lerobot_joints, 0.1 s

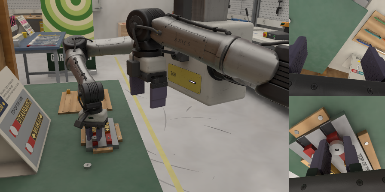R joints 88 32 -109 118 78 -73 -146, 414 -97 44, 0 0 -100, 81 -59 0, 24. L joints 107 59 -83 127 110 -101 71, 380 251 309, 0 0 -100, 0 100 0, 94. Torso joints 333. Base. Camera 706 846 551, -44 -83 -34, -88 47 0
{"right_j1.pos": 87.7, "right_j2.pos": 31.5, "right_j3.pos": -109.0, "right_j4.pos": 117.8, "right_j5.pos": 78.5, "right_j6.pos": -73.3, "right_j7.pos": -145.8, "right_grip.pos": 26, "left_j1.pos": 107.0, "left_j2.pos": 59.3, "left_j3.pos": -83.4, "left_j4.pos": 127.4, "left_j5.pos": 110.2, "left_j6.pos": -101.3, "left_j7.pos": 70.6, "left_grip.pos": 100, "t1.pos": 332.5, "forward.pos": 0.0, "left.pos": 0.0, "turn_left.pos": 0.0}

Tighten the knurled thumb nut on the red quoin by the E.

{"right_j1.pos": 85.7, "right_j2.pos": 32.1, "right_j3.pos": -106.7, "right_j4.pos": 117.7, "right_j5.pos": 77.7, "right_j6.pos": -75.2, "right_j7.pos": -119.8, "right_grip.pos": 16, "left_j1.pos": 107.0, "left_j2.pos": 59.3, "left_j3.pos": -83.4, "left_j4.pos": 127.4, "left_j5.pos": 110.2, "left_j6.pos": -101.3, "left_j7.pos": 70.6, "left_grip.pos": 100, "t1.pos": 332.5, "forward.pos": 0.0, "left.pos": 0.1, "turn_left.pos": 0.0}
